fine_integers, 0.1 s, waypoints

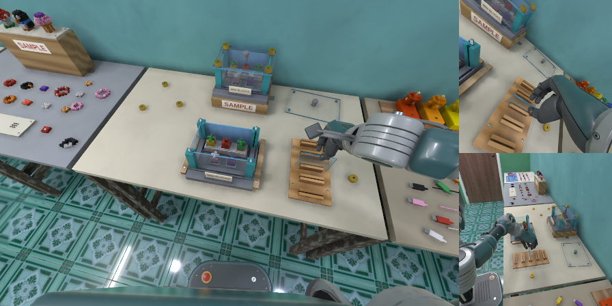R 418 -243 105, 1 0 -100, 98 -18 1, 13, tips 15 33 125, 23 61 125, 6 61 125, -10 40 66, -21 39 59. Base. Head 2 57. Camera 121 -2 541, 55 2 -84, 4 -100 0
41811,-24295,10450,24156,20044,112,1271,1530,3309,12454,2347,6091,12544,588,6070,12516,-991,3995,6566,-2107,3890,5943,0,0,0,378,9908

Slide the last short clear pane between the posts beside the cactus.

42159,-24148,9326,24155,20043,138,1297,1450,3357,12461,2346,6031,12546,585,6088,12515,-1007,4080,6511,-2109,3966,5864,43,25,2,360,9908
